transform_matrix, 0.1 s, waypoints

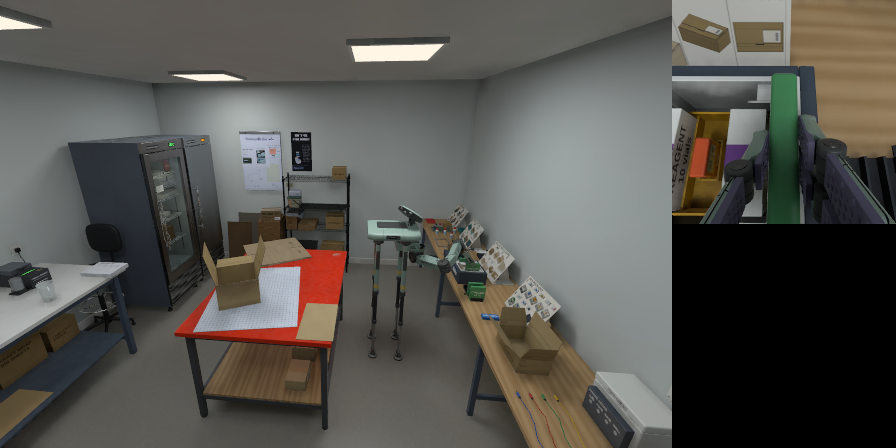R 725 -19 994, 60 -1 -80, -2 -100 0, 22. Base. Camera -295 -2616 2255, -8 94 -33, 100 8 0
matrix: 0.799 -0.022 0.601 0.725 -0.017 -1.000 -0.014 -0.019 0.601 0.001 -0.799 0.994; gripper: 0.022
base: 0.000 0.000 0.000

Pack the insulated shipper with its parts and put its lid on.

matrix: 0.807 -0.020 0.590 0.724 -0.022 -1.000 -0.005 -0.019 0.590 -0.009 -0.807 0.967; gripper: 0.010
